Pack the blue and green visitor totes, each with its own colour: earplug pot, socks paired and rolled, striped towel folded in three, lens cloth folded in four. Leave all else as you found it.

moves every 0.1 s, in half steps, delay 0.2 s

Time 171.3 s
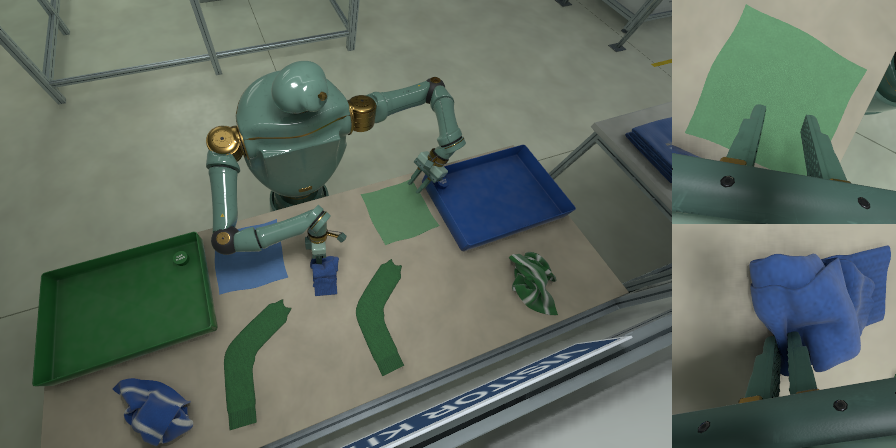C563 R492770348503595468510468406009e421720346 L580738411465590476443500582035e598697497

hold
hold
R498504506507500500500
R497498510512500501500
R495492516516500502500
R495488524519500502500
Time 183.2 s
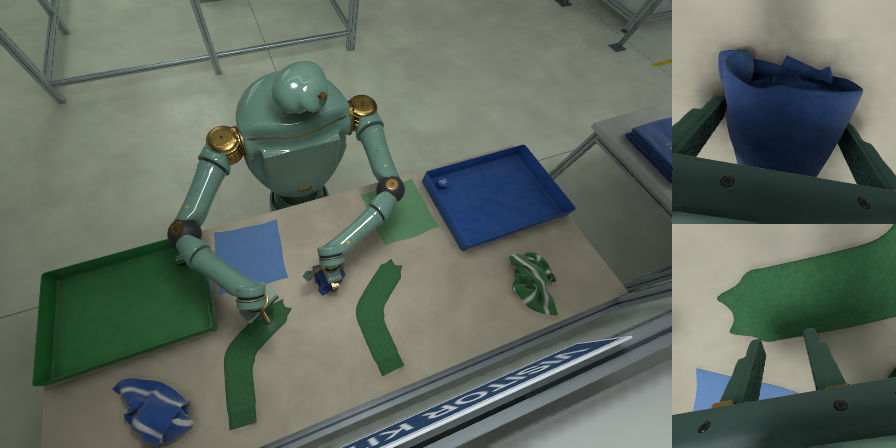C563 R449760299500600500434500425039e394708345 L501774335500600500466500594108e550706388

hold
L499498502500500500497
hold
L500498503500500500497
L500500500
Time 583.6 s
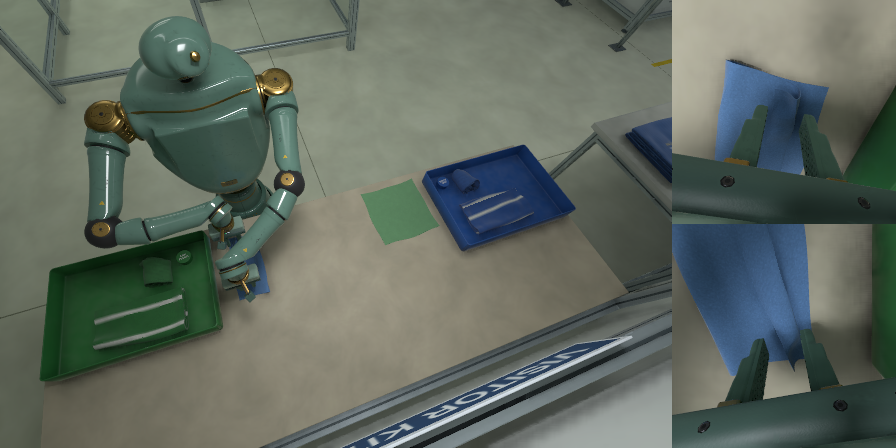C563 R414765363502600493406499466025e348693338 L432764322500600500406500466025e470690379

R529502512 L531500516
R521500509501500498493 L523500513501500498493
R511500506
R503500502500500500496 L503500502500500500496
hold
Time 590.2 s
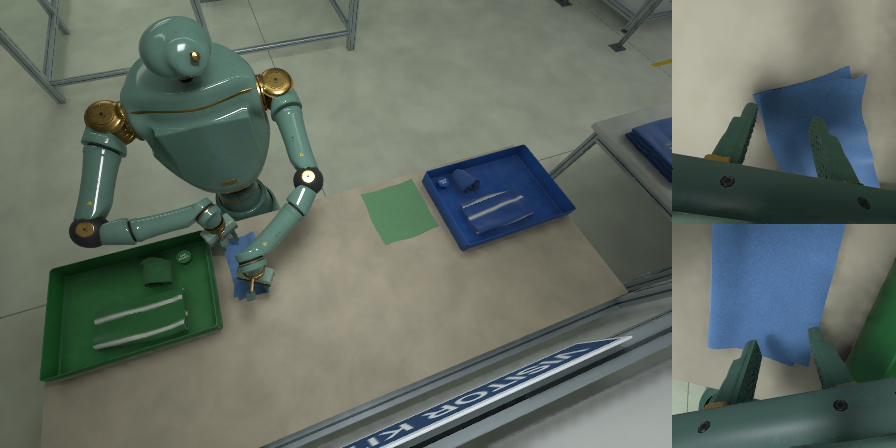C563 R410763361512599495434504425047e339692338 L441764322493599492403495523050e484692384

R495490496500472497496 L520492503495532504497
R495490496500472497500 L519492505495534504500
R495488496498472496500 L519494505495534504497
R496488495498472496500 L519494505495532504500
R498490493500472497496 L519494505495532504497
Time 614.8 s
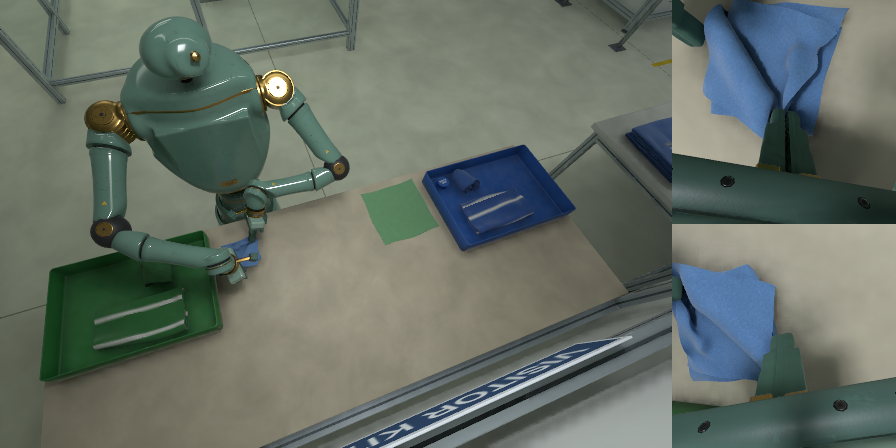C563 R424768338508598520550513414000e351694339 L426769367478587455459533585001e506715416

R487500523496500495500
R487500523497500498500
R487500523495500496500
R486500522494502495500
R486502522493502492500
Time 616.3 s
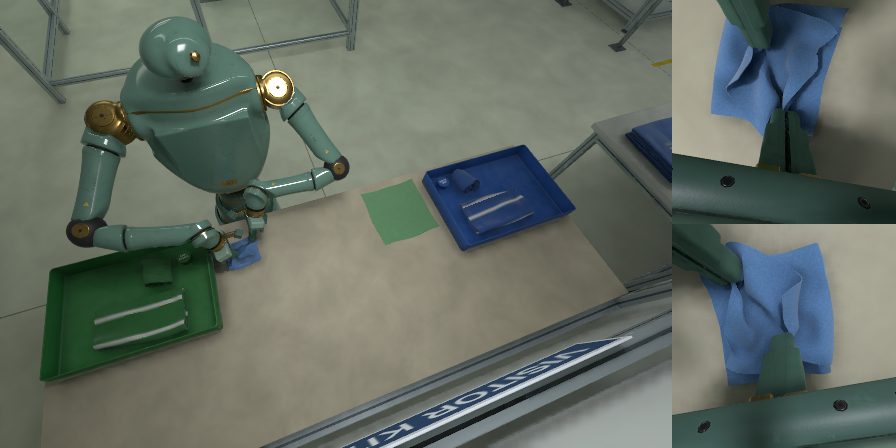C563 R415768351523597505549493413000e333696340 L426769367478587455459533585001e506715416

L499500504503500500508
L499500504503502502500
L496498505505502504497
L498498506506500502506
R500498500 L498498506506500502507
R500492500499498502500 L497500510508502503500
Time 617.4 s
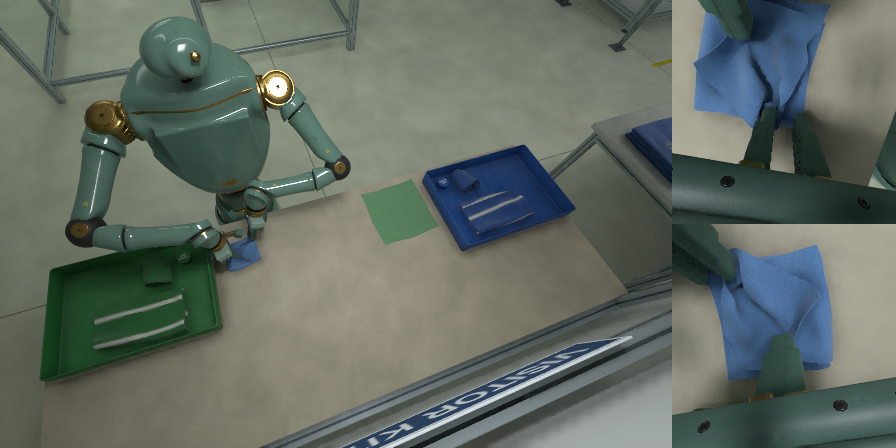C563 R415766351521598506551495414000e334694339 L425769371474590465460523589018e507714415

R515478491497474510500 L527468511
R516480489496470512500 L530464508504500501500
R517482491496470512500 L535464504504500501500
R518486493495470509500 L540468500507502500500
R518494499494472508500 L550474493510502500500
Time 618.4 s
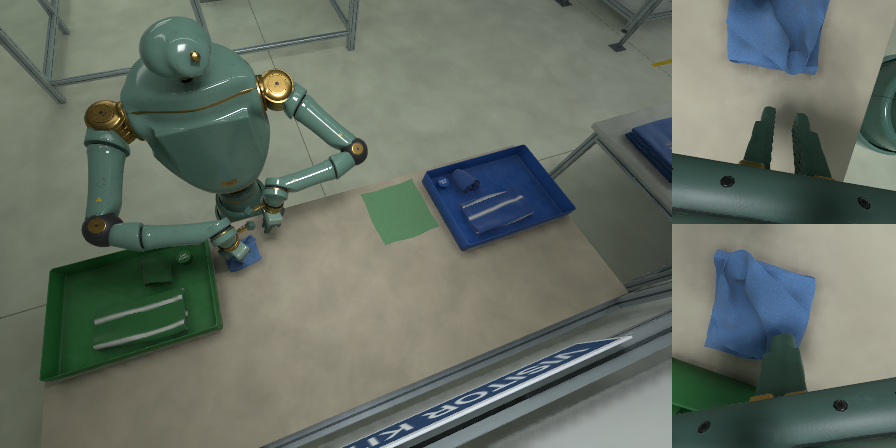C563 R423758348502600504583500444000e352687337 L443756373471594481462507592018e521698421

R506500502 L522494494506500499500
hold
R500500500500500500500
hold
hold
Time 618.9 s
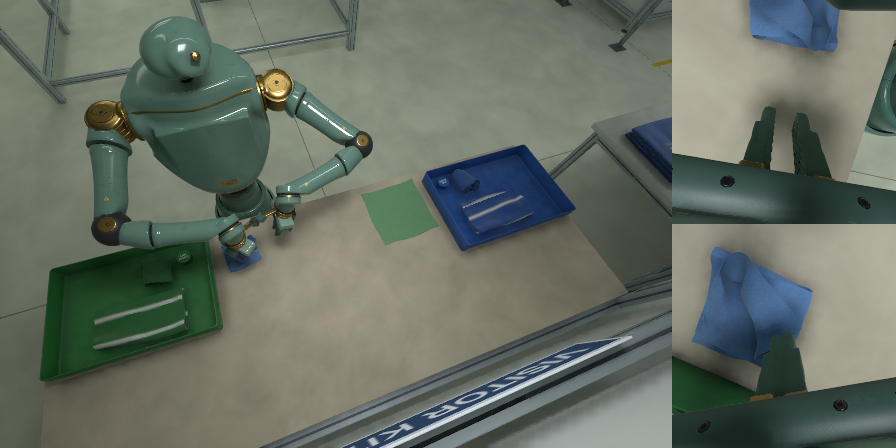C563 R426759348500600500589500454000e357687338 L452754371471595489463500593018e524693422

L499498502500500500540
L499498502500500500540
L500498500500500500540
L500500500500500500528
hold
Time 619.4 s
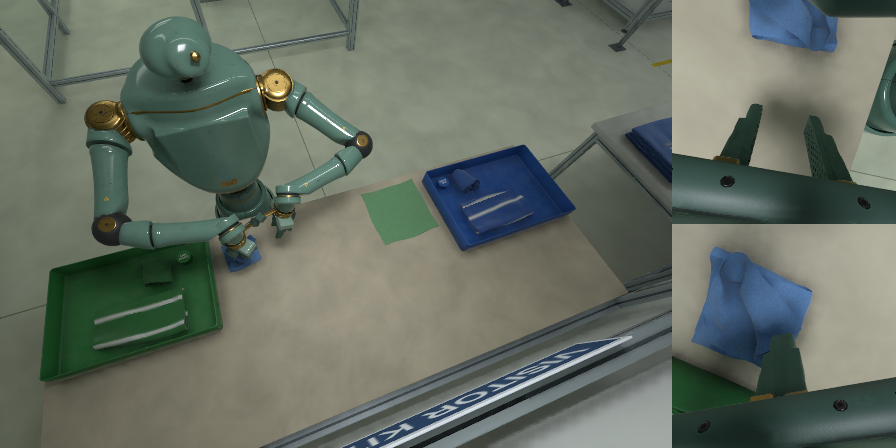C563 R426759348500600500589500454000e357687338 L452754371471595489463500593057e524693422

hold
hold
hold
R498500496503506500500 L494504495498500503489
R497502490506514499500 L487510487498502506471
R497504485508522499500 L481516478495502509500
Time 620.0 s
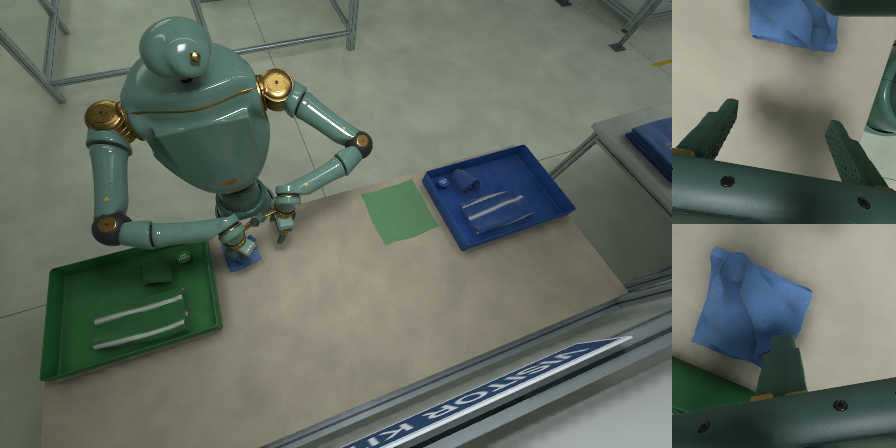C563 R426759348500600500589500454000e357687338 L452754370471595489463500593082e524693422

R497504480510528500500 L476518472495502514481
R499504479510530500500 L475520471493502515500
R499504479511530499500 L474520472493502515482
R499504479511530499500 L474520472493502515500
R497504478511530499500 L474520472493500515481
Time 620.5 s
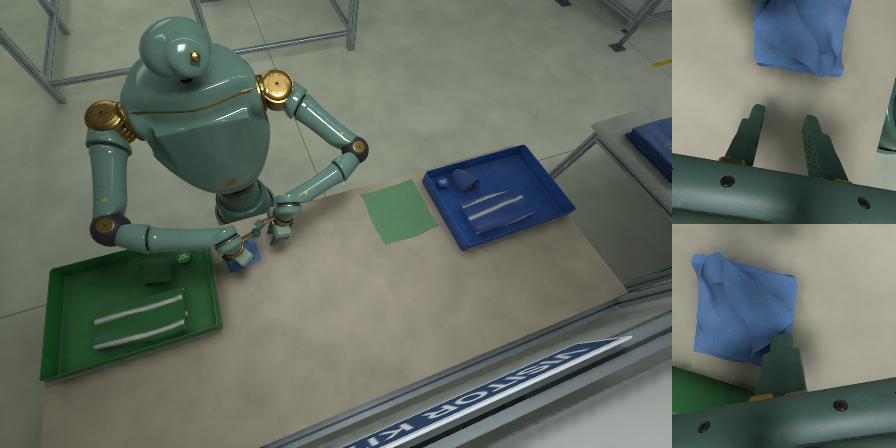C563 R426760343501600508577504436000e355687338 L446759364461591486465499594022e521698421

R500506480508528499500 L474520472493500515500
R501508483508524499500 L472520474493502512500
R501514488506516499500 L468520476495502509500
R503522492 L466520482
R505526496500502500500 L471520485
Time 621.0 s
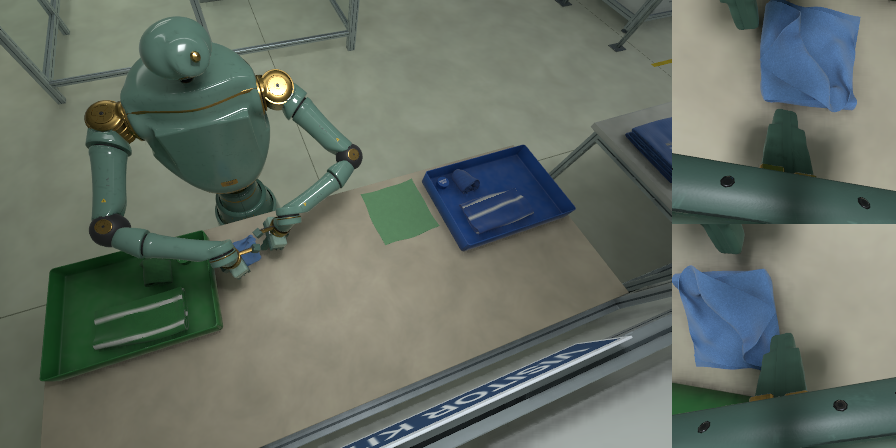C563 R426762338505599516559510420000e354689338 L439764357450585482466500594000e517705419

R506524499 L477520490
R503524502 L486520495
R500524503 L493520500
R500520503 L497518500
R500516503 L500514500
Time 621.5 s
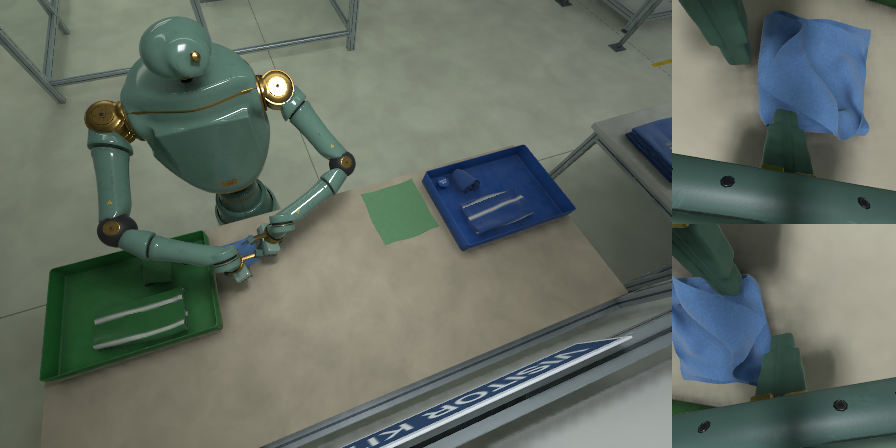C563 R427769337505598517557511419000e356693339 L433770354449584482466500594000e511709415

hold
R499502502
hold
hold
hold
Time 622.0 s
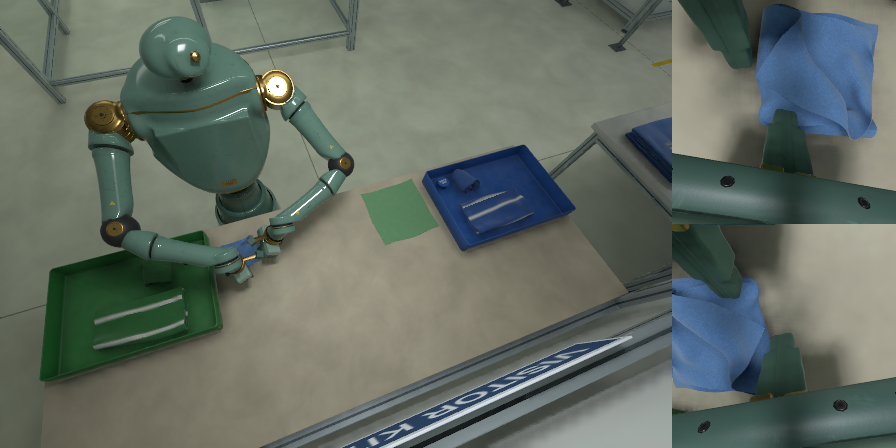C563 R427772338505598517558511419000e356695340 L433772354449584482466500594000e510711415

hold
R496492499500504497500e489490494 L500502500499500502500
R491484498500508493500 L500502500498500503500
R488478499502510491500 L502502501498500506500
R488478499502512491500 L500504500498500506500
R488484503502512491500 L500504500499500504500
R485492509502510491500
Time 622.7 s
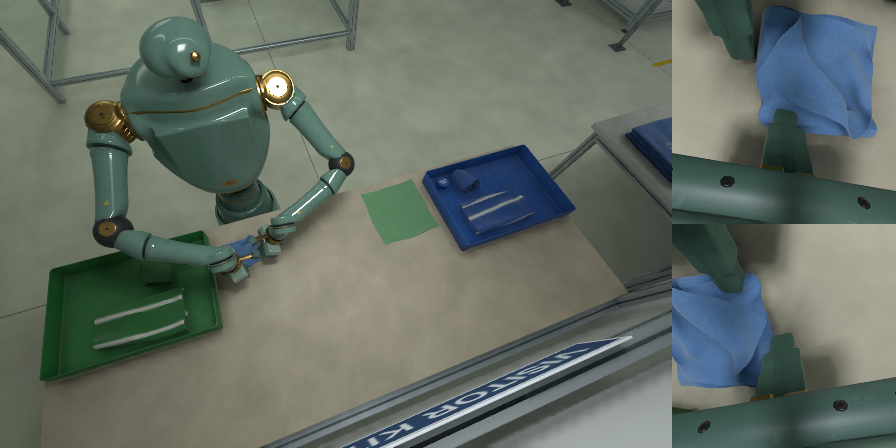C563 R425769337510598517554509416000e352693339 L433772354447582481466500594000e511711416

R485500513502506494500
R487506513504504495500 L499504502500500500500
R493512510
R495516506501502498500
R499518504
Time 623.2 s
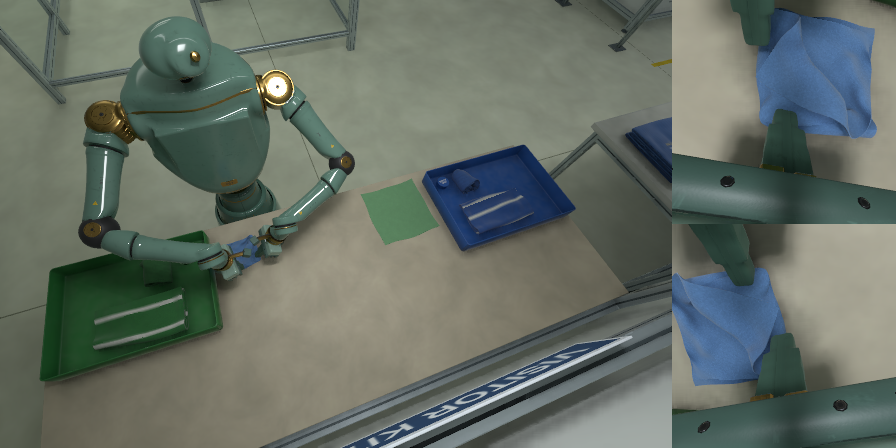C563 R422767340517597517548507413000e344694338 L433772354445581480466500594000e511711417

R500516507
R497510513498502499500
R498502519497504498500
R496500522498506496500
R496500522498504496500
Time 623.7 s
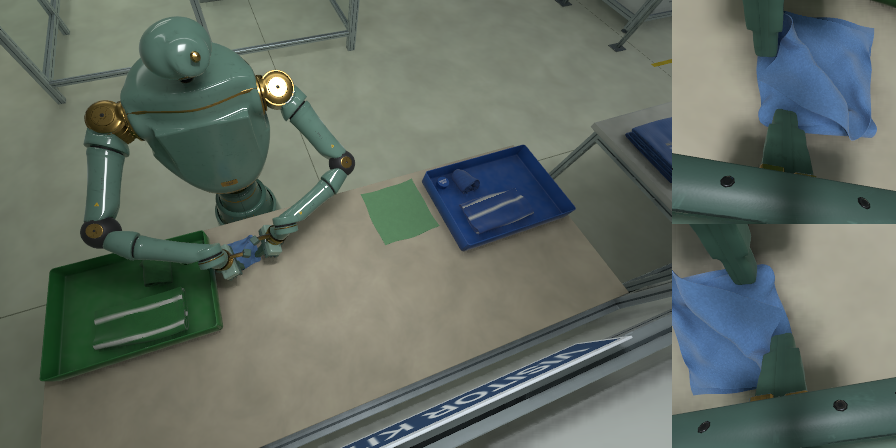C563 R421771342518597517547507412000e343696339 L433772354445581480466500594000e511711417

R493500522495502496500
R492498524494500498500
R489498521494500498500
R489500521494498498500
R489502521494498498500
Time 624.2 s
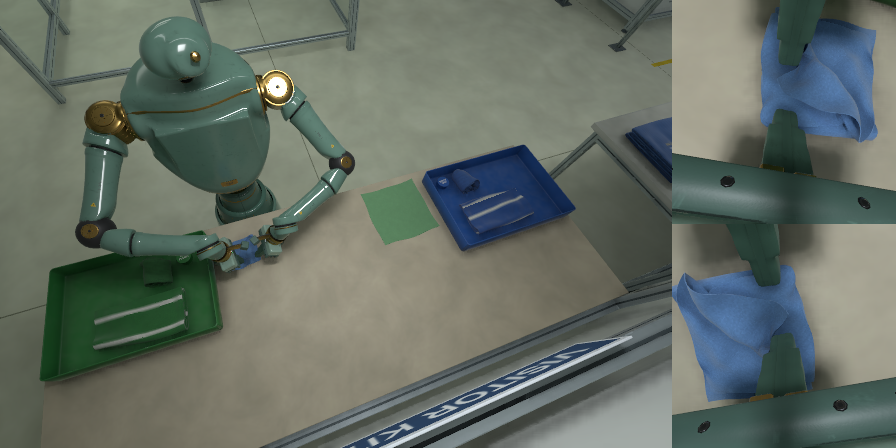C563 R420771347522597513544502410000e339697340 L433772354445581480466500594000e511711417

R487500520493498500500
R488500519493498500500
R491498515496498499500
R494500511
hold
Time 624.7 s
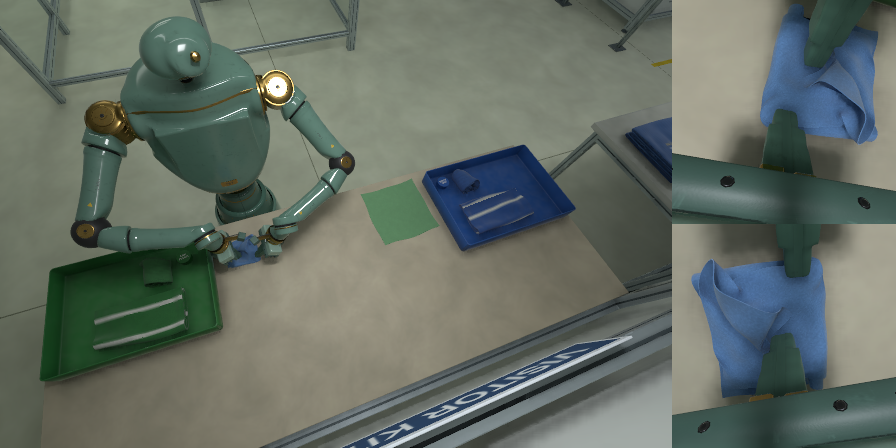C563 R417771352523597507546496411000e335697340 L433772354445581480466500594000e511711417

R500500500500500500500
hold
hold
hold
hold
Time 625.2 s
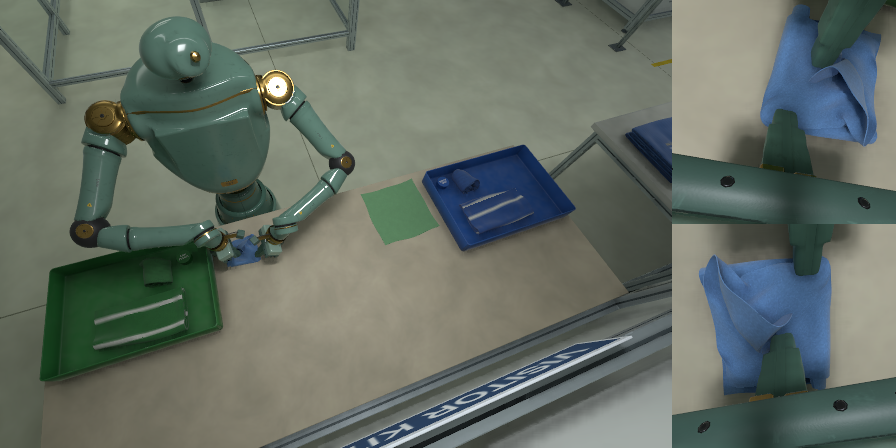C563 R416771354524597507546495411000e335697340 L433772354445581480466500594000e511711417

R494500505498498499500
R490500510496496499500
R486500515494496498500
R486500515494496498500
R485500516491496498500
R485500516491494498500
R485500516494494498500
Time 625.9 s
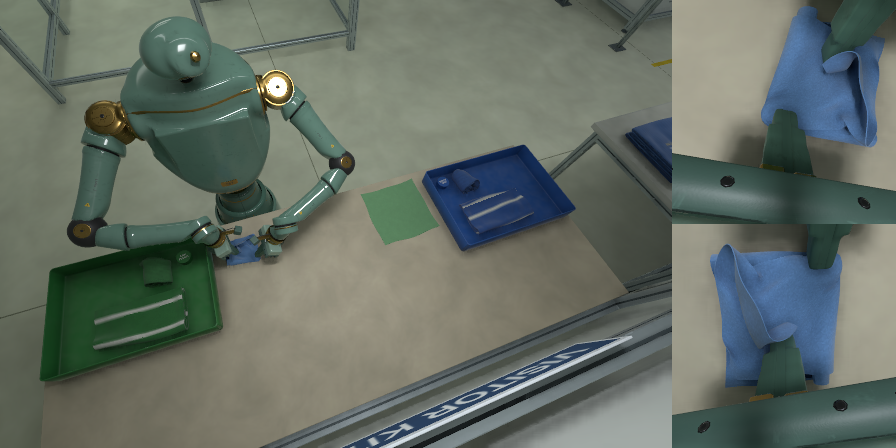C563 R414771356525597504548491413000e332698341 L433772354445581480466500594000e511712417

R485500516494496498500
R484500518494496498500
R483502515494496498500
R483502515494496498500
R483500515494496498500
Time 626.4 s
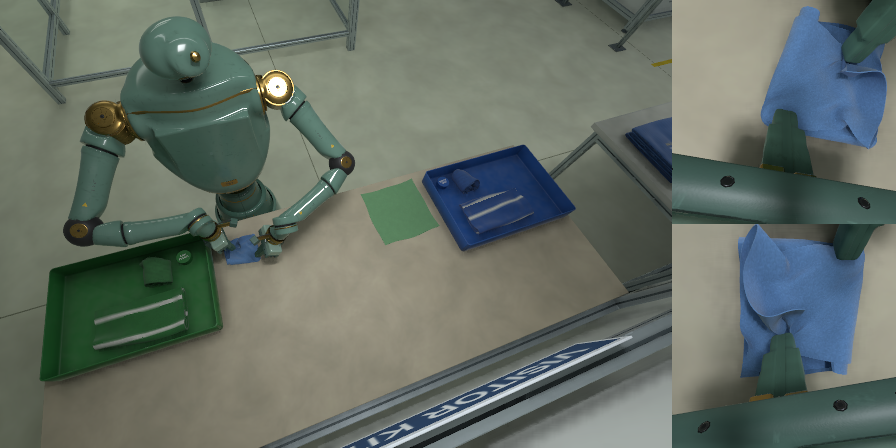C563 R410771360527596499552485416000e328699342 L433772354445581480466500594000e511712417

R485500513494498498500
R487502510496498499500
hold
R499500502
hold
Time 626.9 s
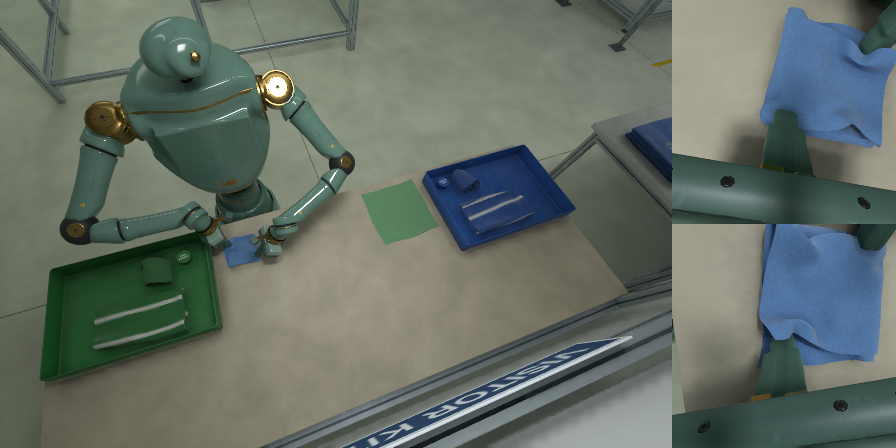C563 R406772364528596495554480418000e325700343 L433772354445581480466500594000e511712417

hold
R500492503 L502500501501500498500
R499486504500502503500 L505492504501500496500
R501478506501504506500 L508482503502500494500
R501474508501506506508 L508474503503500492514
R504470505502508507500 L512472507505500491509
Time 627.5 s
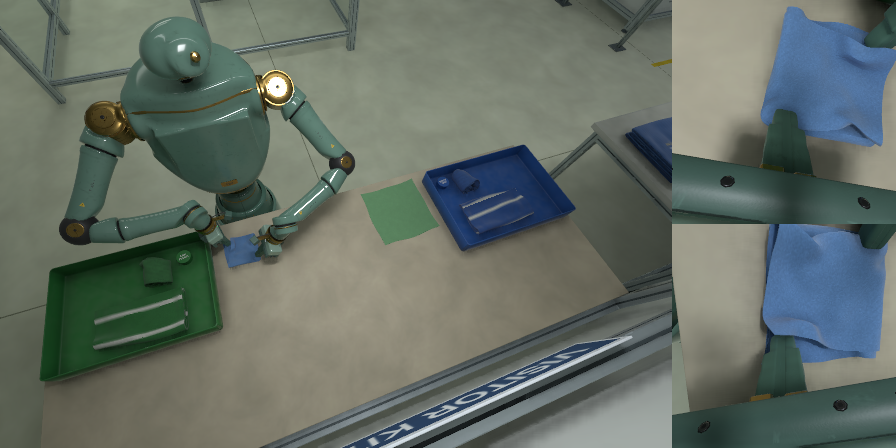C563 R406770364528596495554480418000e325700343 L433772354446582481466500594000e511711417

R507472500504510508519 L515472514504500488516
R513474493505512509500 L524472521505500486500
R520474487507514510512 L529472528507500485520
R521474483509514512500 L534472531507500485500
R521474483507514513512 L534472531505500484518
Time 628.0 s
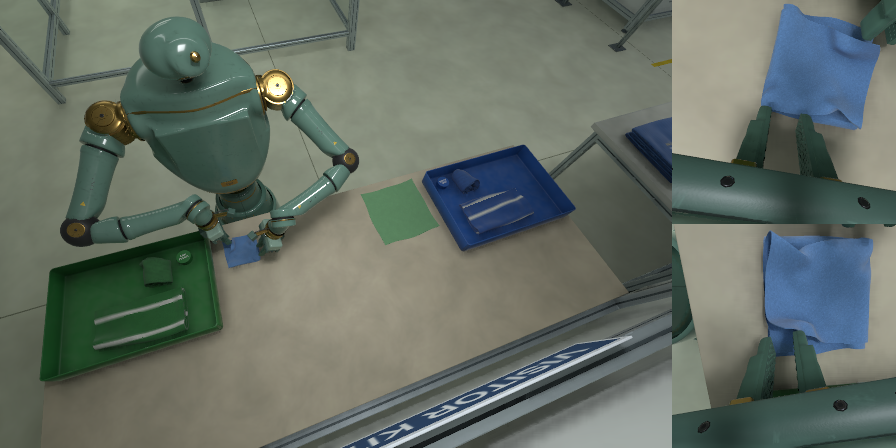C563 R407764365521598495548486414019e330695340 L437765357454587483466500594025e515705416

R522474481507514513500 L534472531506500482500
R522474481509514512507 L532472530508502483509
R517480485507512510500 L526476525507502488500
R513484490505508506500 L520482520505500491500
R506492495502504504500 L511490511502500494500
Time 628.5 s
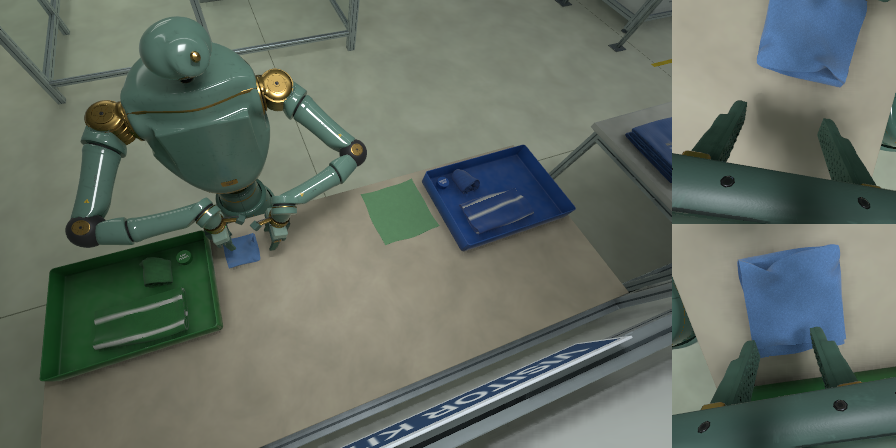C563 R413757360510600501538497407050e340688337 L446757364467593488466500594070e520697417

L504496505
hold
hold
R489488494500506500500 L492500494501500498496
R476476489500512500500 L484500488502500497488
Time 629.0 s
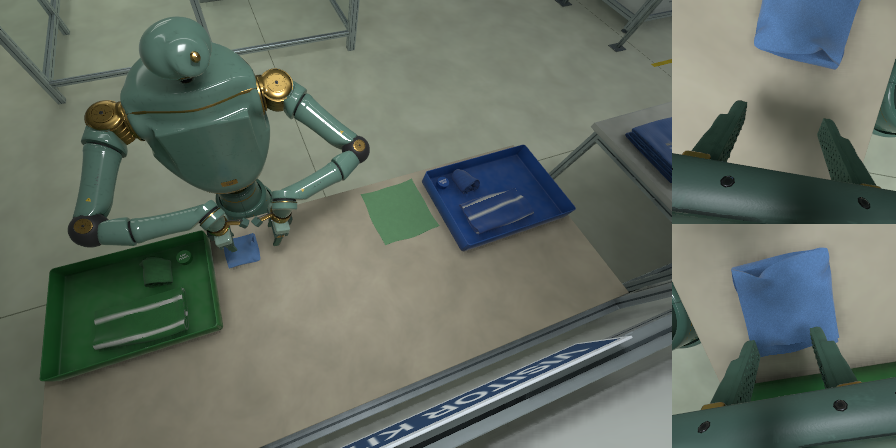C563 R414755358506600502534500406050e344686336 L449755367471595489466500594070e521694418

R460464480500518497500 L476502479505500494500
R449456474500524497500 L471502475506500492492
R445450470501526498500 L468502473507498490500
R443450469500526500500 L466502472506498489491
R445452470500526500500 L466502472505500491500
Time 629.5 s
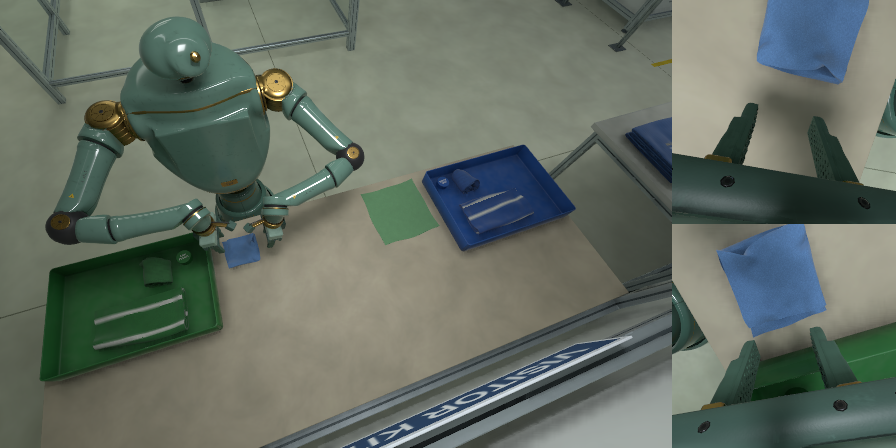C563 R406747354508600501520499402050e334681336 L444756363475597493466498594050e517694411

R446454471500528500497 L468504473505500491500
R452462473501530498500 L468506476505498491500
R458470476501530498497 L467510477507498490500
R463478476500532497500 L469514478507500490500
R465482476498532499497 L467516480505500491497
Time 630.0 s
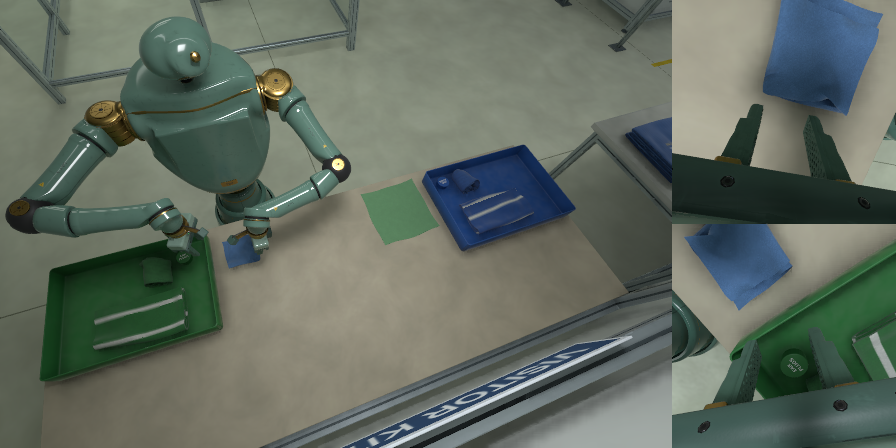C563 R392736346510600499495500400044e318671338 L436757355484599498464496593041e506693398

R467484477498532499500 L467516480505500491500
R469482478500534497496 L469514481505500491496
R467482477500534497500 L469514481505500491506
R469482478500532497500 L468514483505498491500
R475486483498526499500 L474512485503498492500
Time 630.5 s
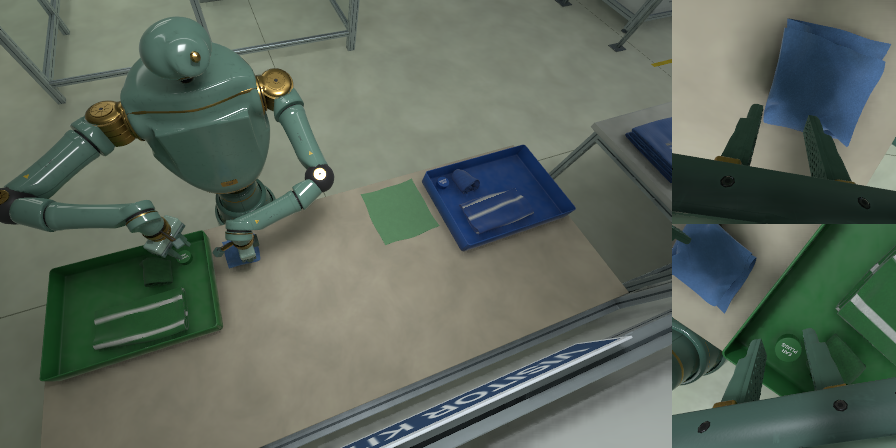C563 R384731340511599496465500406037e307668343 L427762350492600504464494593037e492694389

R481490488498518499500 L481508488504500495500
R489496494498510499500 L491504495
R496498499500504500503
R500500503500500500500
R502498501500500500497
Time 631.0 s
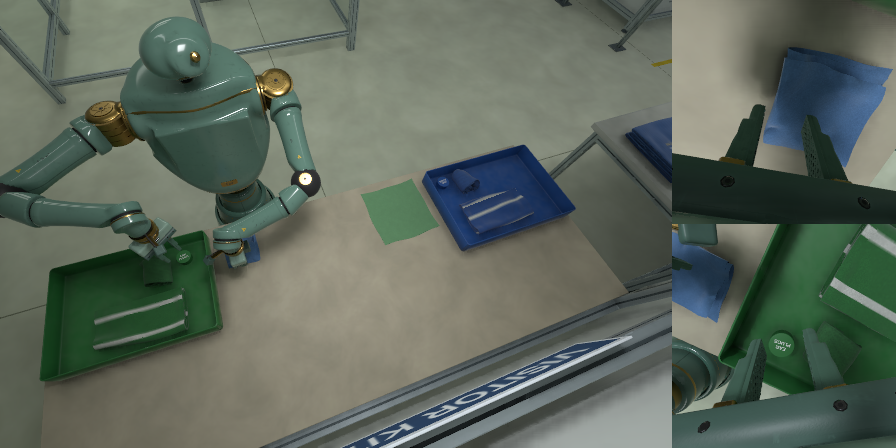C563 R379729336512599493449500414037e301666347 L422764347497600507463492593037e482694384

hold
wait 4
L503498500
hold
hold
hold
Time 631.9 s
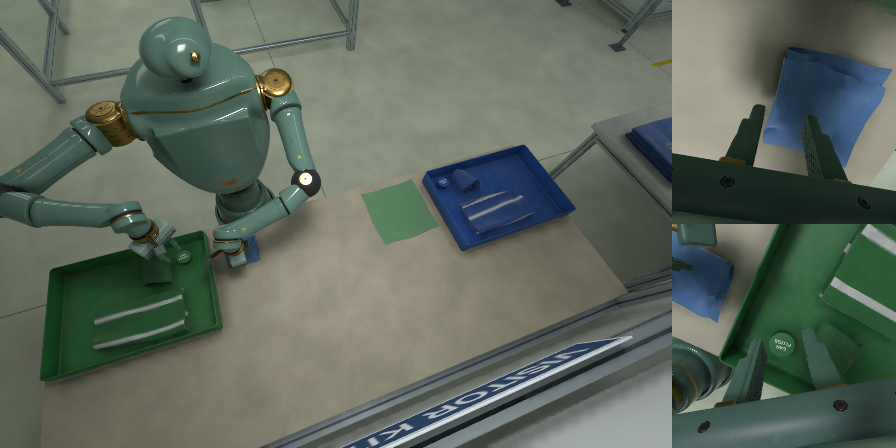C563 R379729336512599493449500414036e301666347 L422764347497600507463493593037e482694384

L499508502
L499516502498502499500
L498524503498504499500
L499526502498504499500
L499526502
L499524502500502500500
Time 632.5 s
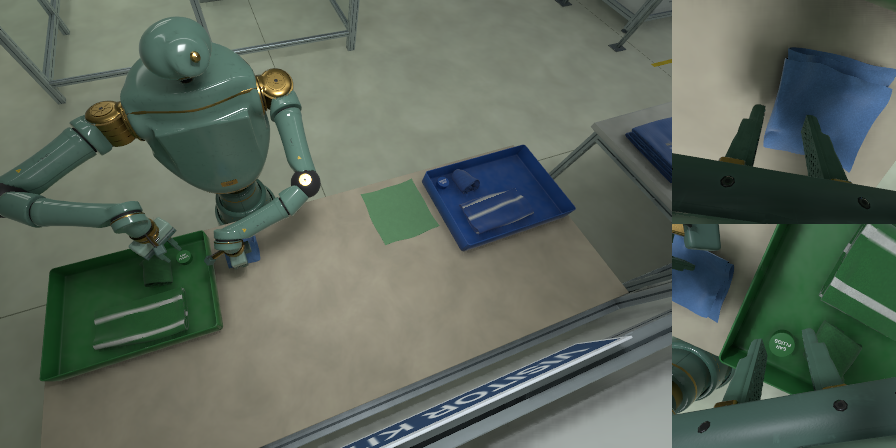C563 R379729336512599493449500414036e301666347 L422767347498600506464493593037e482696385

L500518503
L502516501
L500514500
L499510502
R500500500 L499506502
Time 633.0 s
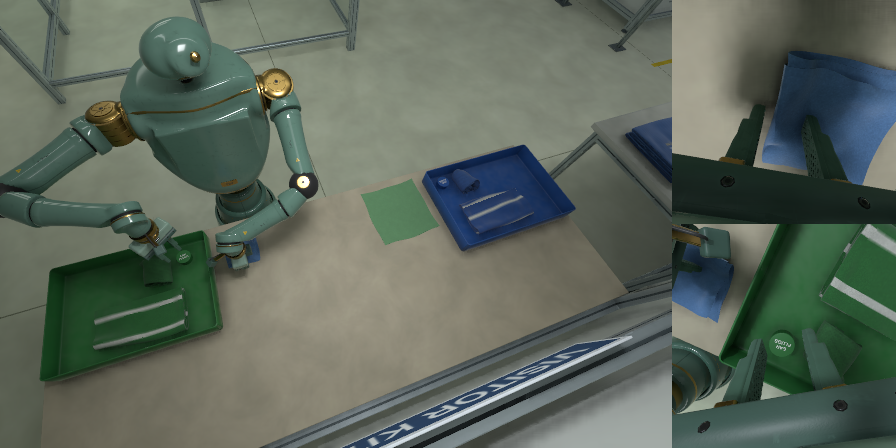C563 R379729336512599493449500414036e301666347 L422773347498600506466493594037e480699386

hold
hold
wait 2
L499506502500500500495
hold
hold
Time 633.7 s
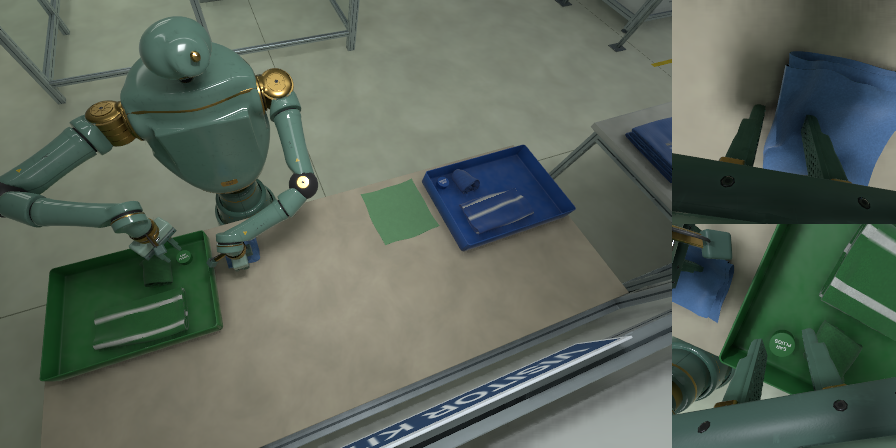C563 R379729336512599493449500414036e301666346 L422773347498600506466494594037e480700386

hold
L499506502502500501495
hold
L500504503502500501495
L499504504
